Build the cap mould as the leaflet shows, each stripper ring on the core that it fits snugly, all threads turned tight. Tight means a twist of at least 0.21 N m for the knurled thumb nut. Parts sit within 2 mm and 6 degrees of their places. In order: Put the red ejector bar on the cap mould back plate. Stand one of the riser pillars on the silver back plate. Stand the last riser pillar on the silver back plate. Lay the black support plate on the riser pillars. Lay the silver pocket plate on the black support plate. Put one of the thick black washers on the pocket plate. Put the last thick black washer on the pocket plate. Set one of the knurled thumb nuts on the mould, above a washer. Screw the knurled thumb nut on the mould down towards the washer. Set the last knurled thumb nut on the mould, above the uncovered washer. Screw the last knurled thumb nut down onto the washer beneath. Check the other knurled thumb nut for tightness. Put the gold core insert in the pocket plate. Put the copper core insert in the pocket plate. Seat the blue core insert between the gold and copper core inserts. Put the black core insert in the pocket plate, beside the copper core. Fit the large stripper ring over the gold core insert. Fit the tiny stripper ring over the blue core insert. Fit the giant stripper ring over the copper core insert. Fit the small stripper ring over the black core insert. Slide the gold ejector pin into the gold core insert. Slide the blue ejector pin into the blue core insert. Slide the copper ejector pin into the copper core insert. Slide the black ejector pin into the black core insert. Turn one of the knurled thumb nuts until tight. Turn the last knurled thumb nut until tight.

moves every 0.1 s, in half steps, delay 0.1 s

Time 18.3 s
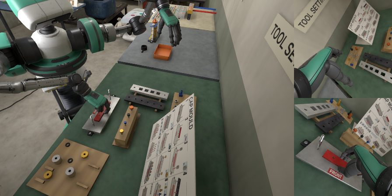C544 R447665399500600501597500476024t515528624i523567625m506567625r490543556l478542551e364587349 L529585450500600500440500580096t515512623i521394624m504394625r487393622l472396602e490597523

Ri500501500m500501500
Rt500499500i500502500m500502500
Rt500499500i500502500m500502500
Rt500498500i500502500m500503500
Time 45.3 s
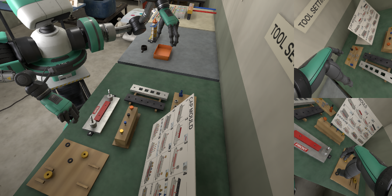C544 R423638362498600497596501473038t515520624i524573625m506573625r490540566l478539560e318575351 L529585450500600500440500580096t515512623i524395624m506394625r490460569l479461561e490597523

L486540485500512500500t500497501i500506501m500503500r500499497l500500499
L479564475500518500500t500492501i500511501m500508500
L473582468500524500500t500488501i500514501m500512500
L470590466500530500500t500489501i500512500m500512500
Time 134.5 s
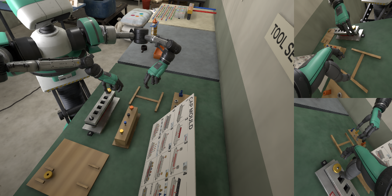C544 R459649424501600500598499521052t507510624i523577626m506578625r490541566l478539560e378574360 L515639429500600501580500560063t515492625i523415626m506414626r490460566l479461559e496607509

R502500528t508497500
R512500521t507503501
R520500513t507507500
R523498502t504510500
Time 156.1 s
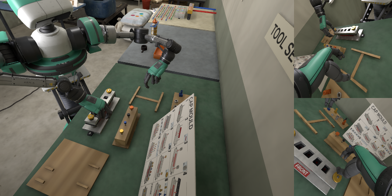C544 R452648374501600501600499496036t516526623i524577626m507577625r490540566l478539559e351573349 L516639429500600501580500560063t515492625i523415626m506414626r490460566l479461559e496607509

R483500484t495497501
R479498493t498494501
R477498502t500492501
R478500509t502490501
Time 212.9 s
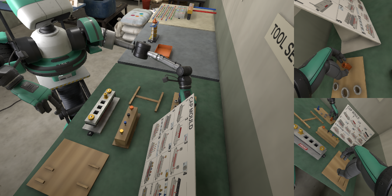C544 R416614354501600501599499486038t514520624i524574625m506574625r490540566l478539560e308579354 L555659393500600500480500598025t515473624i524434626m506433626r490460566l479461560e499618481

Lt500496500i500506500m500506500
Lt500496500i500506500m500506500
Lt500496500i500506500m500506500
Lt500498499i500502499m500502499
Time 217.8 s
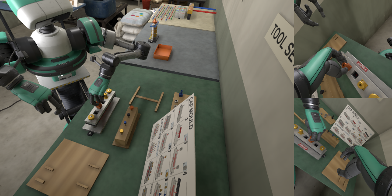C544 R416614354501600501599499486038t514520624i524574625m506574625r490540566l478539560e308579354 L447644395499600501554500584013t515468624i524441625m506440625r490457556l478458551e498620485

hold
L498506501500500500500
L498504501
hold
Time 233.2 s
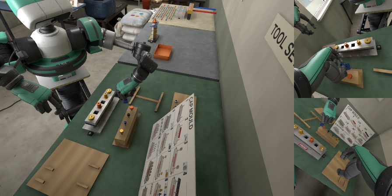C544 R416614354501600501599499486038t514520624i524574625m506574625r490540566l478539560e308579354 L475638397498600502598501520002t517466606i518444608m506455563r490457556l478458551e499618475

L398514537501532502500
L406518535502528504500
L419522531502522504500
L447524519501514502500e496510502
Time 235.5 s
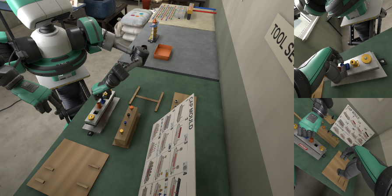C544 R416614354501600501599499486038t514520624i524574625m506574625r490540566l478539560e307579354 L449649404494600499600506494002t517466606i518444608m506455563r490457556l478458551e496625476

L500506500
L500514500
L500514500
L500508500
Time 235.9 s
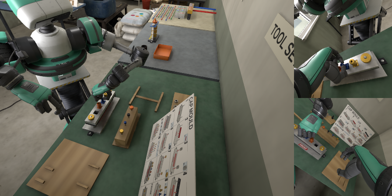C544 R416614354501600501599499486038t514520624i524574625m506574625r490540566l478539560e307579354 L449651404494600499600506494002t517466606i518444608m506455563r490457556l478458551e496626476

L500504500
hold
hold
hold
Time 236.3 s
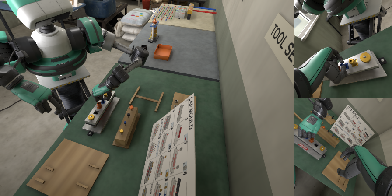C544 R416614354501600500599499486038t514520624i524574625m506574625r490540566l478539560e307579354 L449652404494600499600506494002t517466606i518444608m506455563r490457556l478458551e496626476

hold
hold
hold
hold
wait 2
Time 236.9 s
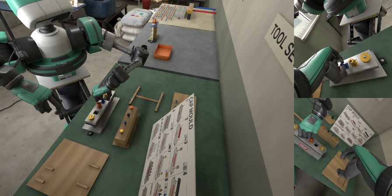C544 R416614354501600501599499486038t514520624i524574625m506574625r490540566l478539560e307579354 L449652404494600499600506494002t517466606i518444608m506455563r490457556l478458551e496626476

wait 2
Lt501496499i501504498
Lt500499500i500501500
Lt500501500i500499500
Lt500502500i500498500
Lt500503501i500497500
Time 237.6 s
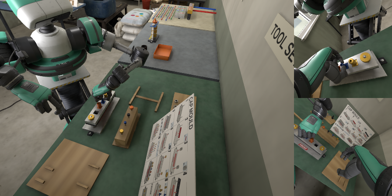C544 R416614354501600501599499486038t514520624i524574625m506574625r490540566l478539560e307579354 L449652404494600499600506494004t518467606i518442608m506455563r490457556l478458551e496626476

Lt500503501i500497500
Lt500504500i499496500
Lt500501499i499495499m500501505r500501502l501502503
Lm500501506r500502506l500501503
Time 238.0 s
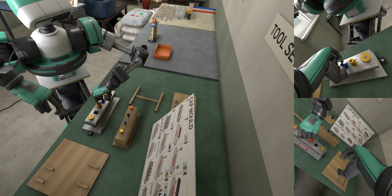C544 R416614354501600501599499486038t514520624i524574625m506574625r490540566l478539560e307579354 L449652404494600499600506494009t518471607i518438608m506455564r490457556l478458552e496626476

Li500498500m500500506r500501505l500501504
L501492502m500500506r500501503l500501502
L504476500500498500500m500500505r500500502l501502504
L520466499500488500500m500501504r500500502
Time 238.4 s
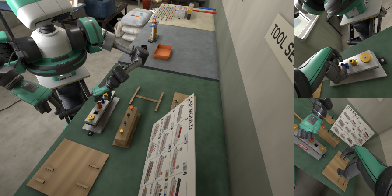C544 R416614354501600501599499486038t514520624i524574625m506574625r490540566l478539560e307579354 L449650404494600499600506494009t518470606i518436608m506456572r490459562l478460556e496625476

L550470498500470500500m500500502r500500502l501501504
L581480496502454499500t499504500i499496499r500500502l500500502
L598492496502444499500m500500501r500500502
L603502496499440498500r500500502
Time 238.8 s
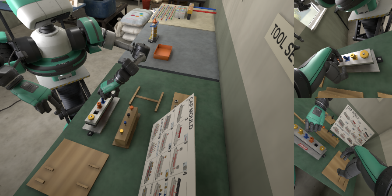C544 R416614354501600501599499486038t514520624i524574625m506574625r490540566l478539560e307579354 L465645403495600498597505525013t517473606i517433607m506456574r490459564l478461559e498621486

L605506495499438498500i500499500e504472563
L603506496502440499500r500501501
L602506499502440499500
L602508499501438497500
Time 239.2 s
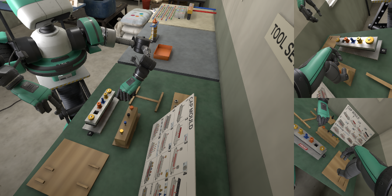C544 R416614354501600501599499486038t514520624i524574625m506574625r490540566l478539560e307579354 L487647403497600497575505566015t517474606i517432607m506457574r490460566l478461559e498616498

L602508499501438497500
L599510498501440497500
L598510499501440497500
L598510501502438499500
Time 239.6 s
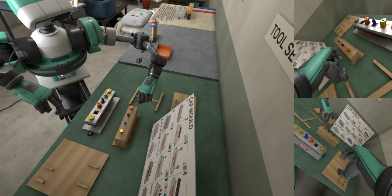C544 R416614354501600501599499486038t514520624i524574625m506574625r490540566l478539560e307579354 L510649403499600497537503593015t517474606i517432607m506457574r490460566l478461559e497613504

L599508498502438499500
L598508495502440499500
L598508490499440498500
L598508486501438497500e507498474
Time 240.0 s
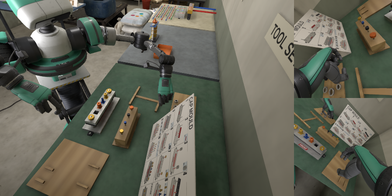C544 R416614354501600500599499486038t514520624i524574625m506574625r490540566l478539560e307579354 L532650402500600498492502600015t517474606i517432607m506457574r490460566l478461559e498613503

L598506481502438499500e507506461
L599504478502440499500e507510450
L597506475502440499500
L595506471501440497500
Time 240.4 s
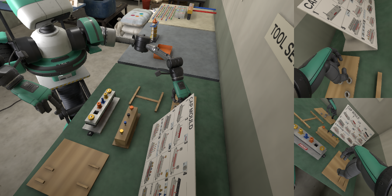C544 R416614354501600500599499486038t514520624i524574625m506574625r490540566l478539560e308579354 L553652399499600499448500586015t517474606i517432607m506457574r490460566l478461559e499614492

L586510471501446497500
L571512476501456497500
L543514483501470497500
L520514490501484497500
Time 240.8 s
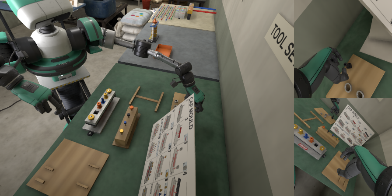C544 R416614353501600500599499486038t514520624i524574625m506574625r490540566l478539560e308579354 L569655394500600499423500564015t517474606i517432607m506457574r490460566l478461559e499615478

L506510495
L501504497
L499502498500500500500
hold
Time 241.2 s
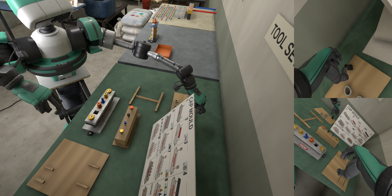C544 R416614354501600500599499486038t514520624i524574625m506574625r490540566l478539560e308579354 L570656394500600500421500562015t517474606i517432607m506457574r490460566l478461559e499615476

hold
hold
hold
L499514503
L500530504
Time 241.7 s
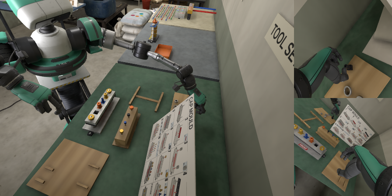C544 R416614354501600501599499486038t514520624i524574625m506574625r490540566l478539560e308579354 L570657394500600499421500562015t517474606i517432607m506457574r490460566l478461559e499616476

L500534504
L498530501
L498516501498500501500
L500504500
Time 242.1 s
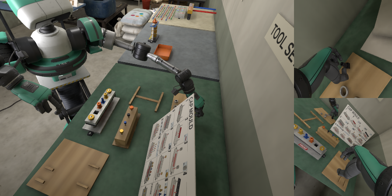C544 R416614354501600501599499486038t514520624i524574625m506574625r490540566l478539560e308579354 L570663394500600499421500562015t517474606i517432607m506457574r490460566l478461559e499618477

hold
Lt501497500i500502500
Lt501495500i501505500
hold
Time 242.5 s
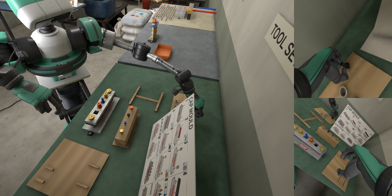C544 R416614354501600501599499486038t514520624i524574625m506574625r490540566l478539560e308579354 L570663394500600499421500562012t517472606i517434607m506457574r490460566l478461559e499618476

Li500505500
Li500505500
Lt500499500
Lt500498500i501505500
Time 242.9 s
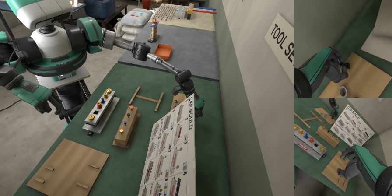C544 R416614354501600501599499486038t514520624i524574625m506574625r490540566l478539560e308579354 L570663394500600499421500562006t518469606i518439608m506457574r490460566l478461559e499618476

Lt500497500i501505500
Lt500496500i500500501
Lt500499499i500501499
Lt500497497i500503497m500500497r500499498l501499498
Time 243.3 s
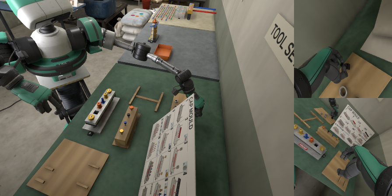C544 R416614354501600501599499486038t514520624i524574625m506574625r490540566l478539560e308579354 L570663394500600499421501562003t518467607i518441609m506457574r490460566l478461559e499618476

Lt501496497i501506496r500500497
Lm500500497l501499497
Lt500495498i501507497m500500497r500500497
Lt500497499i501505498m500500497r500500497l500500498
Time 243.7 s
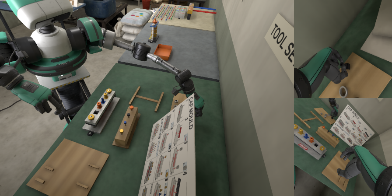C544 R416614354501600501599499486038t514520624i524574625m506574625r490540566l478539560e308579354 L570663394500600499421500562003t518467606i518441608m506456571r490460563l479460556e499618476

Lt499499500i500504499m500500497r500500497l500500498
Lm500500497r500500497l500500498
L500496500r500499498l500499498
L498476501t500498499i501503498
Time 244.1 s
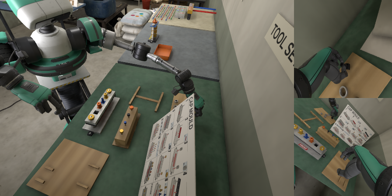C544 R416614354501600501599499486038t514520624i524574625m506574625r490540566l478539560e308579354 L570663394500600499421500562003t518467607i518441608m506456567r490460559l479460554e499618477

L496448500500502500500
L486420503500506500500
L470404503500512500500
L447410506500522500500t500497498i500504498m500499499r499499499e509470536
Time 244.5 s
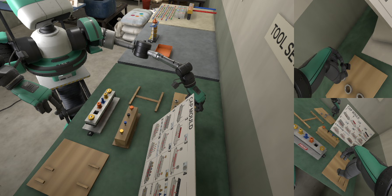C544 R416614354501600501599499486038t514520624i524574625m506574625r490540566l478539560e308579354 L567648395500600499424501565003t518467607i519441608m506456567r490459559l478459553e500614479

L424428508500532500500t500496498i500505498m500499498l500500499
L405454511501540502500i501506497r500499498
L396474511501546502500t500495498m500500498r500499498l500500498
L390490507501548502500t500494497i501507496
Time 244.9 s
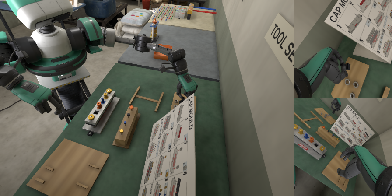C544 R416614354501600501599499486038t514520624i524574625m506574625r490540566l478539560e308579354 L548637396500600499446501584003t518467606i518441608m506455565r490458557l478459552e500611491

L388498499501550502500m500500498l500499499
L388500490501554502500r500499499
L390500480499556503500m500499499
L394502470499558503500
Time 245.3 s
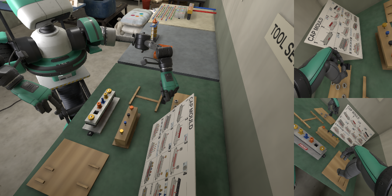C544 R416614354501600501599499486038t514520624i524574625m506574625r490540566l478539560e308579354 L524637394500600499482501598003t517467606i518441608m507455563r490457556l478458551e499611496

L396502460501560502500
L399500449501560502500e503514443
L402500446499558503500e501512433
L402502446499560503500
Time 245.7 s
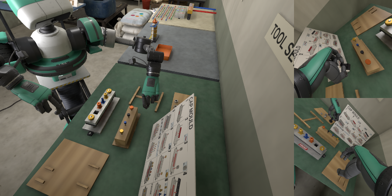C544 R416614354501600501599499486038t514520624i524574625m506574625r490540566l478539560e308579354 L502637384499600499526501597004t517467606i518441608m506455563r490457556l478458551e500615485

L402504450500560500500
L401506462500560500500
L399504476501560502500
L397508495501560502500
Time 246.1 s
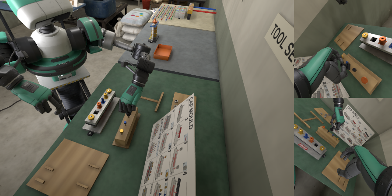C544 R416614353501600501599499486038t514520624i524574625m506574625r490540566l478539560e308579354 L480638375499600500566501575004t517467606i518441608m506455563r490457556l478458551e497618469

L395510513498560501500
L399512534498558501500e491512482
L405512547501554502500
L414514547501546502500
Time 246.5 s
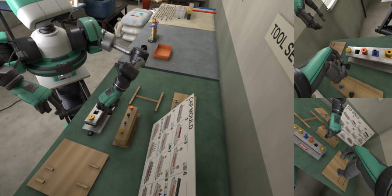C544 R416614354501600501599499486038t514520624i524574625m506574625r490540566l478539560e308579354 L458641381499600500592501539004t517467606i518441608m506455563r490457556l478458551e495621464

L425516541501540502500
L448516530501528502500
L472514516501514502500
L490510507500504500500
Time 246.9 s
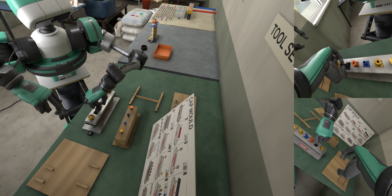C544 R416614354501600501599499486038t514520624i524574625m506574625r490540566l478539560e308579354 L446644387498600500598502518004t517467606i518441608m506455563r490457556l478458551e493624462

L497506504
hold
hold
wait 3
L496502497
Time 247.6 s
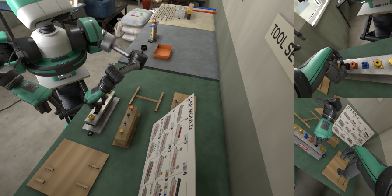C544 R416614354501600501599499486038t514520624i524574625m506574625r490540566l478539560e307579354 L446645387498600500598501518004t517467606i518441608m506455563r490457556l478458551e493625463

L492506493499500503500
L489506492497498504500
L492506493
L496506495
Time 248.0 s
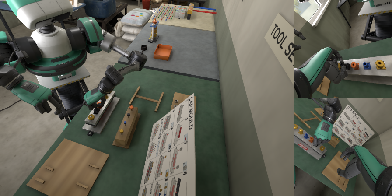C544 R416614353501600501599499486038t514520624i524574625m506574625r490540566l478539560e308579354 L445647386497600499598503519004t517467606i518441608m506455563r490457556l478458551e493626462

L497508499
L498510501498500501500
L500508500
L500504500
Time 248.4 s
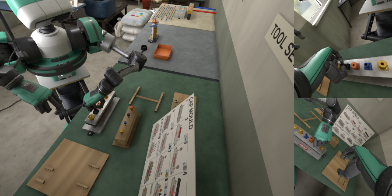C544 R416614354501600501599499486038t514520624i524574625m506574625r490540566l478539560e308579354 L444649385496600499598504519004t517467606i518441608m506455563r490457556l478458551e492627463

hold
hold
hold
hold
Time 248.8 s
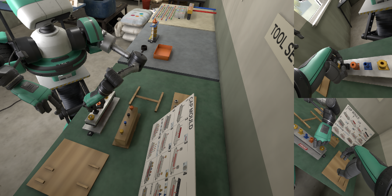C544 R416614354501600501599499486038t514520624i524574625m506574625r490540566l478539560e308579354 L444649385496600499598504519004t517467606i518441608m506455563r490457556l478458551e492627463

hold
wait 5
L500506500t501495497
L502512499
L502514499
